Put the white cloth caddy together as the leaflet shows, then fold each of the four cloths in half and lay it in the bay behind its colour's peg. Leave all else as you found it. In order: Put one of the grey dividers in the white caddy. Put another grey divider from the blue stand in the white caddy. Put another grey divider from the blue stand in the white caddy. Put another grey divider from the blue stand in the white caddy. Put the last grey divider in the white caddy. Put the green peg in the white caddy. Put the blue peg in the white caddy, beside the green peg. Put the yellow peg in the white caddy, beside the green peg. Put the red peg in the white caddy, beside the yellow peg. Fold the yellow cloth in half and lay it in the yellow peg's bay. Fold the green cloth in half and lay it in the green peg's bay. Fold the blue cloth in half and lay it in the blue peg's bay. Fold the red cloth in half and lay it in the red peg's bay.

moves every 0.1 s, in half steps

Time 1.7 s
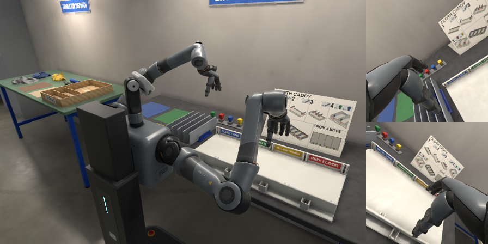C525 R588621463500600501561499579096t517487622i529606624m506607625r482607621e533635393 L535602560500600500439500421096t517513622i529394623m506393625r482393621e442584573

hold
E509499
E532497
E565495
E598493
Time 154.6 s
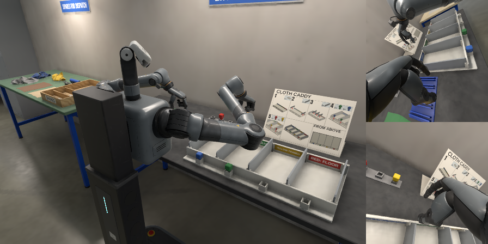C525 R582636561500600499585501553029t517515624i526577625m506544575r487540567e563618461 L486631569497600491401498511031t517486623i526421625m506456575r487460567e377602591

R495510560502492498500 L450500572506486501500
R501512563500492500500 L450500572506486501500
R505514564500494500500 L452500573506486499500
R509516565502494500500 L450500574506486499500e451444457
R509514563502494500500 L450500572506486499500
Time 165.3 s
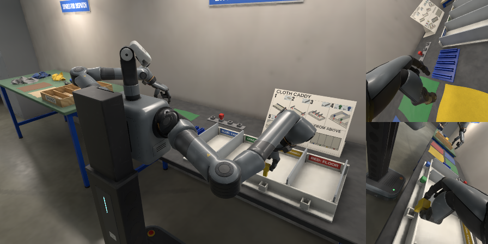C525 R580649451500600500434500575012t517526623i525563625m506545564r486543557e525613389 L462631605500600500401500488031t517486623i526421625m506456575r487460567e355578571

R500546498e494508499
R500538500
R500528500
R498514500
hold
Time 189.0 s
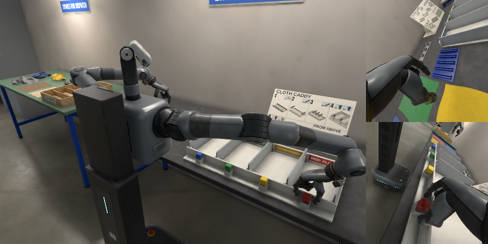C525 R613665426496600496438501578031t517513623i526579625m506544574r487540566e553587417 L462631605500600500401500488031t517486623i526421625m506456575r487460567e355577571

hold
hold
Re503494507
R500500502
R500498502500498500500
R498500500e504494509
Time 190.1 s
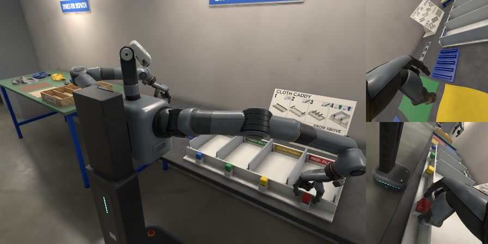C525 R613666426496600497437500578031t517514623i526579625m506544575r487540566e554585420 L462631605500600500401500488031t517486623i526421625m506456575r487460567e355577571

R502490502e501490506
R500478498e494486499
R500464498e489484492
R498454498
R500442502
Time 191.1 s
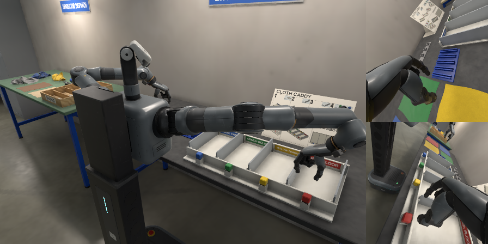C525 R610641432497600496444502583031t517514623i526579625m506544575r487540566e545576412 L462631605500600500401500488031t517486623i526421625m506456575r487460567e355577571

R470482574500526498500
R467490581502528498500
R467492583502528498500 L504500501
R465494583502530498500 L514500502500498500500
R465494583502530498500 L524502504
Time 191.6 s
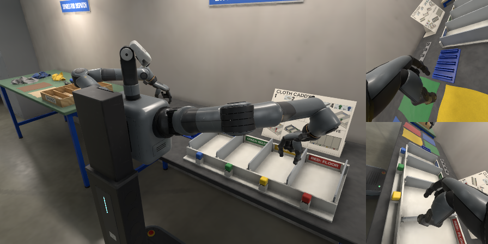C525 R602638454498600497468502595031t517514623i526579625m506544575r487540566e535572404 L464631605500600500401500487031t517486623i526421625m506456575r487460567e355580573

R467494583502530498500e475500481 L530504505500498500500
R467494583500530498500 L537504509500496500500
R467492581502528498500 L543504508500494500500
R467494581502528498500 L545504508
R467494581502530498500 L545504508500496500500
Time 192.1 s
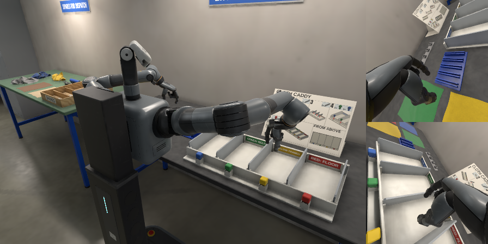C525 R593636477498600498496501600031t517514623i526579625m506544575r487540566e530571401 L475632607500600500401500484031t517486623i526421625m506456575r487460567e364595583

R465494583502530498500 L547504508500494498500
R465494583500530498500 L548504507502494498500
R465494583500530498500 L548504507502496500500
R465494581502528498500 L547504508500496500500
R464494579502528498500 L547504508500494500500
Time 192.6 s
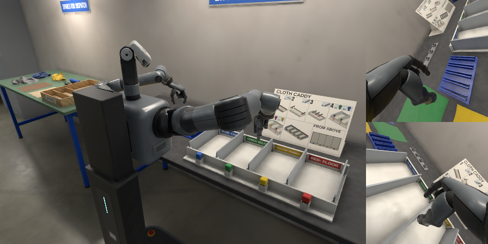C525 R583634500499600499524501597031t517514623i526579625m506544575r487540566e532567404 L488633610500600500402499479031t517486623i526421625m506456575r487460567e377603591

R458496578502530498500 L547504508
R452498575502530498500 L547504508500496498500
R448502572500530498500 L547504508500494498500
R447502570500530498500 L548504506
R445502569502530500500 L548504506502496500500
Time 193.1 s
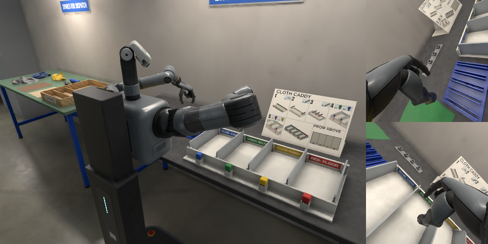C525 R570634520500600499550501587031t517514623i526579625m506544575r487540566e541569411 L502635612500600500403500475031t517486623i526421625m506456575r487460567e390607595

R445502569502530500500 L547504508502494500500
R445502569502530498500 L547504508500494498500
R447500570502530498500e577588583 L543502508500496498500
R447500570502530500500e571600602 L539504507500496500500
R447502570500532500500e558590620 L533504506
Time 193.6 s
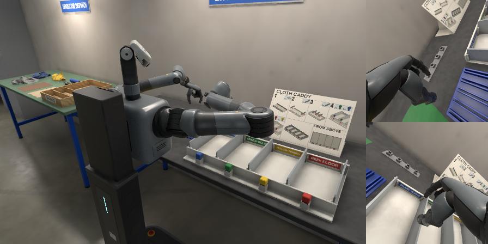C525 R555635540499600500572500569031t517514623i526579625m506544575r487540566e560588431 L514636614499600500405499470031t517486623i526421625m506456575r487460567e403609596

R445500571500530498500 L524502504500498498500
R441500571500528498500 L513500504500498498500
R441502569500528500500
R446502565500528500500
R451502560500524500500e484510611
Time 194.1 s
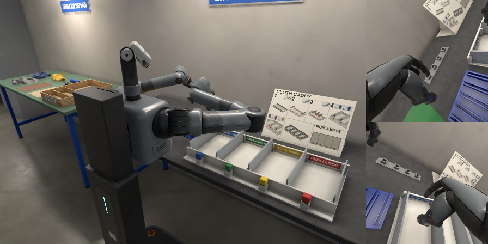C525 R540636559500600500589500546031t517514623i526579625m506544575r487540566e565603467 L516636615500600500405500469031t517486623i526421625m506456575r487460567e406610596

R456504553498522500500e482484590
R461504546498518500500e481472574 L500500498
R469502537500516498500e482472558 Le498500500
R477500528502512500500e484472544 Le502500500
R484500520500508500500e491476527
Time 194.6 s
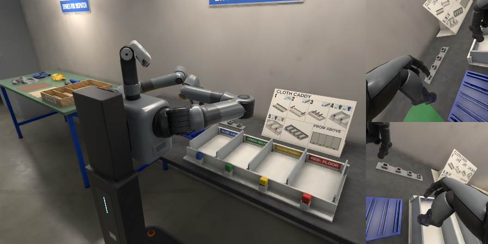C525 R531636570500600500595500532031t517514623i526579625m506544575r487540566e559597486 L516636615500600500405500469031t517486623i526421625m506456575r487460567e406609596

hold
hold
hold
Lt500501501i500498501m500500501
Lt500507502i501492502m500499512r500501505
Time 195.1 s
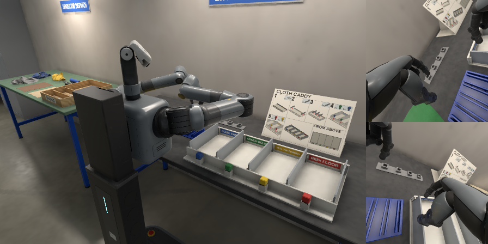C525 R531636570500600500595500531031t517514623i526579625m506544575r487540566e559595488 L517636615500600500405500469033t517487624i527419625m506456576r487460567e406609596

Lt500515501i502483501m500488532r500497526
Lt500521498i502481499m500458545r498471550
Lt500519497i502483497m500446535r496443547
Lm500457515r495444525
Lm500477501r497461503
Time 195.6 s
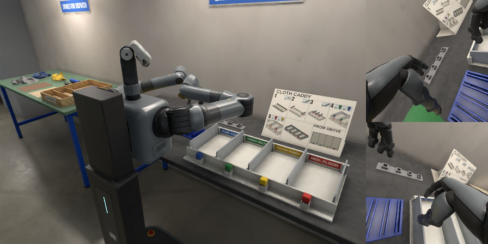C525 R531636570500600500595500531031t517514623i526579625m506544575r487540566e559595488 L517636615500600500405500469096t517512622i529395624m506402625r483405623e406609596

Lm500488500r498482498
Li500499500m500493500
hold
Rt500497501i500505501m500500505r500500501
Rt500489501i501513501m500503521r500498513
Rt500481500i502518500m500525541r500511538
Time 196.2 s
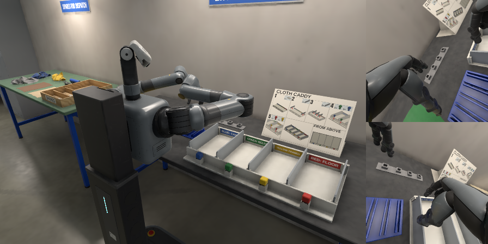C525 R531636570500600500595500531038t517509624i527585626m506544583r487539570e559595488 L517636615500600500405500469096t517513622i529394623m506393625r482393621e406609596

Rt500479498i502521498m500549542r497547552
Rt500484497m500557525r495564538
Rm500533509r496553514
Ri500502499m500518500r498522499
Rr499509498
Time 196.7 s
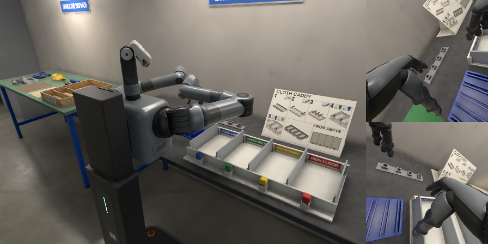C525 R531636571500600500595500531096t517487622i529605624m506602626r482603622e559595488 L517636615500600500405500469096t517513622i529394623m506393625r482393621e406609596

Ri500501500
B499500504
B496500514
B493500528
R494498501 L494498501 B489500541
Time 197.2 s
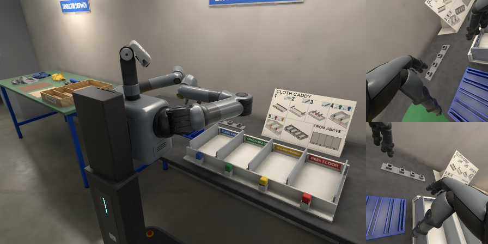C525 R526636573500600500594500535096t517487622i529606623m506607625r482607621e557595492 L510636617500600500406500465096t517513622i529394623m506393625r482393621e401609594

B486499553
L494498500 B484499562
B482499567
B481499570
R498498499 B481499573
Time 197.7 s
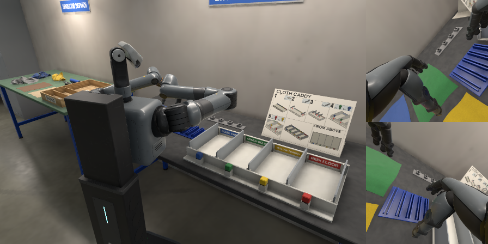C525 R494636584500600500583500556096t517487622i529606623m506607625r482607621e544595512 L468636623500600500417500444096t517513622i529394623m506393625r482393621e368609574

R498498499 B481499572
B482499568
B483499562
B485499553
B488499542
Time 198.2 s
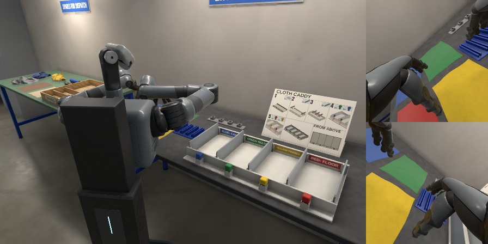C525 R460636586501600500566500575096t517487622i529606623m506607625r482607621e526595530 L425636617500600500434500425096t517513622i529394623m506393625r482393621e340609545

L503500500 B492500530
R504502501 B496500517
R506502503 L506502503
hold
hold
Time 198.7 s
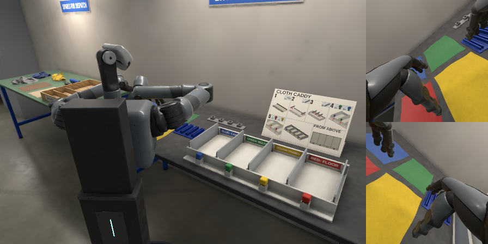C525 R452636586501600500561500579096t517487622i529606623m506607625r482607621e521595533 L416636615500600500438500421096t517513622i529394623m506393625r482393621e335610538

hold
hold
hold
hold
hold
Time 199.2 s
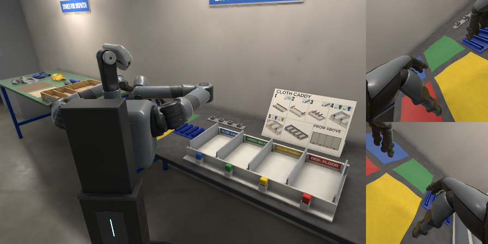C525 R452636586500600500561500579096t517487622i529606623m506607625r482607621e521595533 L416636615500600500438500421096t517513622i529394623m506393625r482393621e335609538

hold
E515500
E544502
E578504
E605505
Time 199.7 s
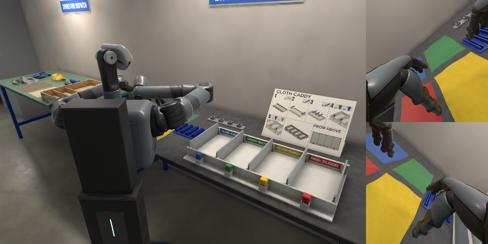C525 R452636586500600500561500579096t517487622i529606623m506607625r482607621e521595533 L416636615500600500438500421096t517513622i529394623m506393625r482393621e335609538

E617505
E612505
E590504
E556503
hold
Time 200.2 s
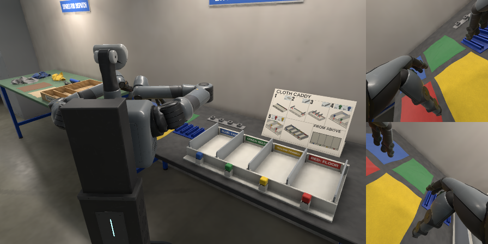C525 R452636586500600500561500579096t517487622i529606623m506607625r482607621e521595533 L416636615500600500438500421096t517513622i529394623m506393625r482393621e335609538

hold
hold
hold
hold
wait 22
R500508500t500505502i500499501m500499500r500499500 L500508500t500499501i500501501m500501500r500501500
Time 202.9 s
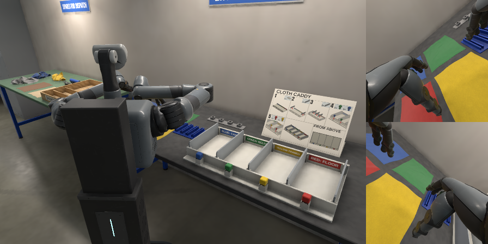C525 R452636586500600500561500579096t517487622i529606623m506607625r482607621e521595533 L416636615500600500438500421096t517513622i529394623m506393625r482393621e335609538

R500516500t500514502i499494501m500494500r501493500e504492500 L500516500t500494502i499506501m500506500r501506500
R502524498t500518502i499489501m500488500r501488500e506486498 L500524498t500488502i499511501m500512500r501511500
R502530498i499486501m500488500r501488500e504494498 L500532498t500486501i499510500m500512500r501511500
R502536498t500510500i499488500m500488500r501488500e504508500 L500538498t500489500i499508499m500512500r501511500
R502536500t500509500i499488500m500488500r501488500 L500536500t500491499i499508499m500512500r501511500
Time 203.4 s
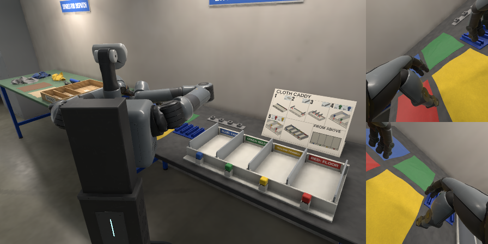C525 R452644586501600500561500579066t517507624i527588625m506590625r484590621e522595533 L416644615500600500438500421071t517497624i528409625m506410625r483409621e334612537

R502538500t500505500i499490500m500488500r501488500 L500538500t500489500i499511500m500512500r501511500
R502540498t500504500i500495500m500495500r500495500 L500540498t500494500i499510500m500505500r500505500
R502540498t500498500i500501500r500497500 L500540498t500495500i500505500m500504500r500505500
R502538498500502502500t500507499i500497499m500499499 L500540498i500501500m500501500
R502538498t500500499i500498500m500497500 L500538498t500488499i500505499m500505499
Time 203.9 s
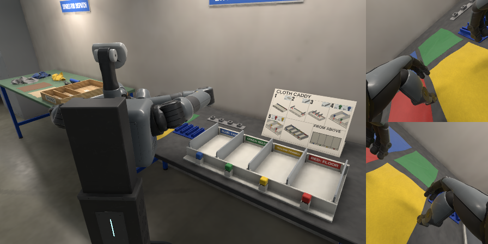C525 R453655586500600500562500578051t517514624i527581624m506582624r484581621e522600533 L416655614500600500438500421052t517487624i527419625m506419625r484419621e334617535

R502538500t500504500i500497500r500499500 L500538500t500501500i500501500m500501500
R502538498t500499500i500500501 L502538500500502500500t500501500
R502538498e500510500 L500540498
R502538500 L500538498
R502538500 L500538498
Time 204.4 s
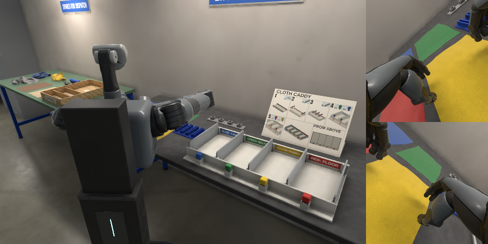C525 R454666586500600500562500578050t517514623i527580625m506580625r484580621e522604533 L416666614500600500438500422050t517486623i527420625m506420625r484419621e334622534

R502536498i500500499 L500536500
R502532498 L500534500
R500524498 L500526498
R500518500 L500518498
R500510500 L500510500
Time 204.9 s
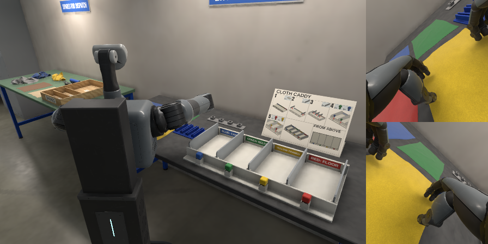C525 R454673586500600500562500578050t517514623i527580624m506580625r484580621e521608532 L416673614500600500438500422050t517486623i527420625m506420625r484419621e335626533

hold
hold
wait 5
R500504500 L502504500
R500512500 L502512500
R500518500 L500518500
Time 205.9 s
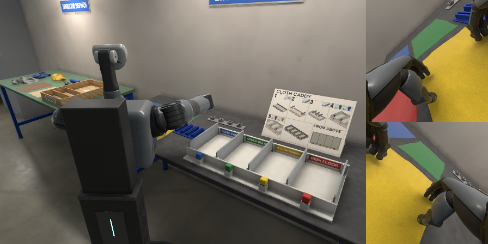C525 R454675585500600500562500578050t517514623i527580624m506580625r484580621e521609532 L416675614500600500438500422050t517486623i527420625m506420625r484419621e336626533

R500518500 L500518500
R500516498 L500516498
R500512498 L500512498
R500510498 L500508500
L500508500
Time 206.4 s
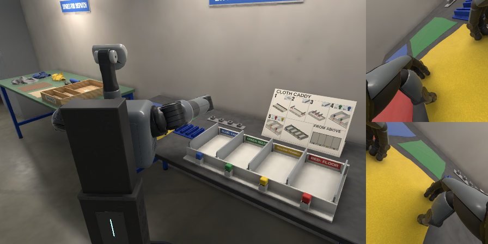C525 R454677586500600501562499578050t517514623i527580624m506580624r484580621e521610532 L416678614500600500438500422050t517486623i527420625m506420625r484419621e336628532

L500510500
Rt500499500
hold
R500508500 Li500499500
Rm500500501 L498508500
hold
Rt500499501
R500508498m500501501 Li500499500
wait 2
Rt500502499i500498500m500497500r500497500 Lt500497500i500502500m500503500r500503500
Rt500504500i500495501m500495500r500495500 Lt500495500i500505500m500505500r500505500
Rr500495500 L500510500r500505500
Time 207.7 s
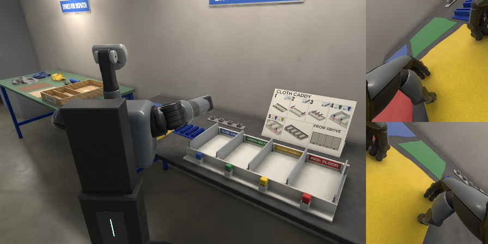C525 R454677586500600501562499578047t517515624i526577625m506579625r485577621e521610532 L416678614500600501437501422047t517485623i526423625m506421625r485423621e336628532

Rt500505500i500495500m500499500r500495500 Lt500495500i500505500m500505500r500505500
Ri499494500r500495500 Li500505500m500505500r501506500
Ri499493500r500495500 Lt500495500i500505500m500505500r501506500
Rt500505500i499494500m500499500r500495500 L498508500t500495500i500505500m500501500r501506500
Rt500505500i499492499r500495500 Lt500495500i499506500r501506500
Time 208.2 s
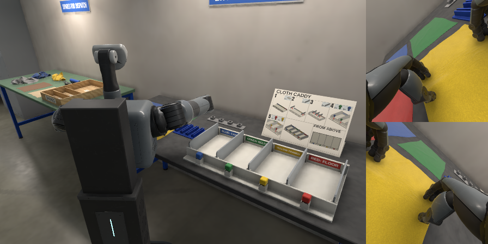C525 R454677586500600501562499578041t517518624i526573626m506579625r485569621e521610532 L416678614500600501437501422041t516483624i526428625m506423625r486432621e336628532

R500508498t500506500i500497499r500495500 L498510498t500494500i499506500m500499500r501506499
Rr500495500 Li499507500r501506499
Rt500507500r500495500 Lt500494500i500502499r501506500
Rt500507499r500494500 Lt500494500
Rt500508498i500497499m500498499r499505500 Lt500494500r500505500
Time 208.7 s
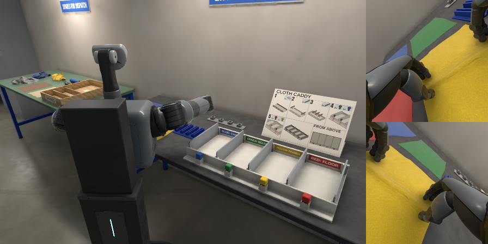C525 R454677585500600500562500579036t517522624i526570624m506580625r486561621e521610532 L416678614501600501438501422034t516477624i526430625m506422625r486440621e336628532

Rt502521495i499490498m500494499 Lt501494500r500506500
Rt503531489i499484495m500490498 L498510502t501494500r500505500
R500508500t503530488i499484495m500489498 Lt501493499r500505500
R500508500i499488496m500489498r500498500 L500508502t500496499r500498500
Rt502513495i499488497m500492499r500496500 Lt501483496i499507499m500505499r499486500
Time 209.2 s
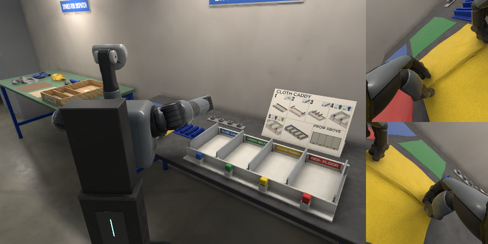C525 R454678585500600500562499579000t517550616i525559622m506569622r486567621e521611532 L416678614500600500438500422031t516474624i526431624m506422625r487445621e336628533

R500508500i499487496m500494499r500496500 Lt503472490i499514496m500509498
Rt503511495i499486495m500495499r500496500 L498508500t504466485i499518494m500511497
Rt503513494i499485494m500494499r500496500 Lt503477489i499513495m500510498r500498500
L496506500t503486494i499511497m500507499r500502500
Rt503513494i499484494m500494499r500497500 L498506500i499512496m500505499
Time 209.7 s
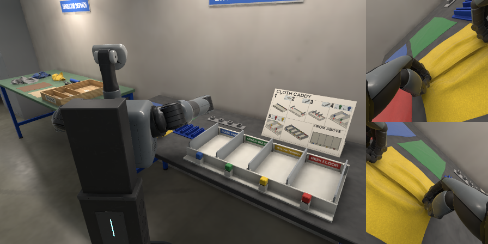C525 R454677585500600501562499578000t517551617i525558623m506565622r486561621e521611532 L416678614500600500437501422000t518448616i525440623m506433622r486434621e336628532

Rt503513494i499483494m500494499 L498508500t503489495i499514496r500503500
R502508500r500498500 Lt503487494i499515495m500505499r500504500
Rt504514493i499483494m500495499r500498500
Rt504515492i499483493m500494498r500497500 Lt503486493i499516494m500504500r500503500
Lt503485492i499517494m500504500r500502500
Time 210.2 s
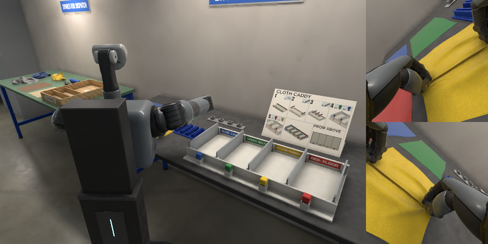C525 R454677585500600501562499579000t515552617i524555624m506562623r486558621e521611532 L416678614501600501437501422000t518447617i525440623m506437622r486439621e336628532

Rt505516492i499483492m500494498r500498500 Lr500502500
Lt503484491i499518493r500502500
Lm500505498r500502500
Rt505516491r500499500 Lt503483491
R502508500m500493497
Li498519493r500501500
L496510502
R502510500 Lt503483490
Lt503482490m500505499r500501500
L496510500i498519492
R502508500
Lt504481489i498520492m500505498r500501500
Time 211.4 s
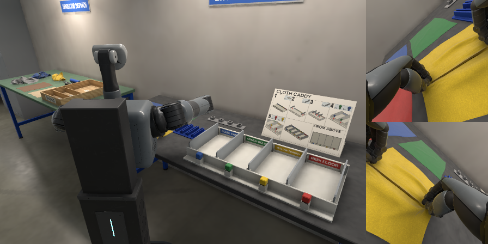C525 R454677585500600501562499579000t515552617i524555624m506562623r487556621e521611532 L417678614501600501437501422000t517447619i525441625m506439623r487443621e336628532

R502510500
Lr500501500
R502508500 Li498520491
hold
hold
R502510500 Lm500505498
hold
R502508500
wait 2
R502504500 L494504500
R502498500 L494498500
R502488500 L496490502
R502480500 L498480502r500501500
